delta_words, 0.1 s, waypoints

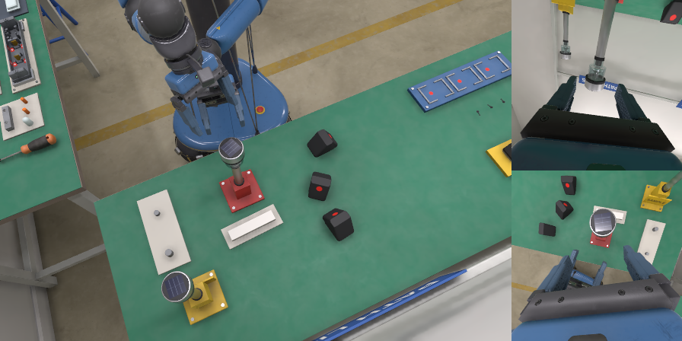R -119 618 407, 26 92 -28, -69 -3 -72, 94. L -107 700 433, 24 0 -97, 97 0 24, 72. Base. Camera 920, -4 91 40, 100 5 0

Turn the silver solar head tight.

R left 16 up 5 away 29 tipnear 3 ccw 1 tipright 4 L left 6 away 26 tipleft 1 B500500500
